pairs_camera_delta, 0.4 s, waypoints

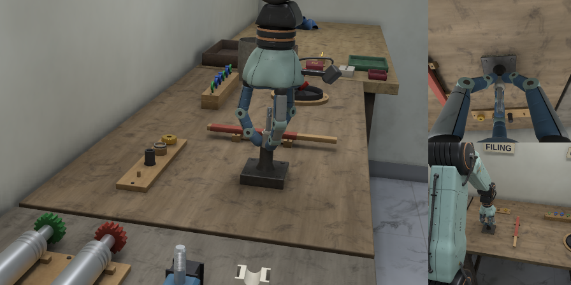R 87 -5 909, -4 94 33, -73 20 -66, 11, tips 0 -13 146, 11 6 146, -13 7 146. Camera 1168, 4 -94 -34

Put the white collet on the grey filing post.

position x=+0 y=-3 z=+0 grip=+5 thumb thumb_x=+0 thumb_y=-3 thumb_z=+0 index index_x=+3 index_y=+2 index_z=+0 middle middle_x=-3 middle_y=+2 middle_z=+0
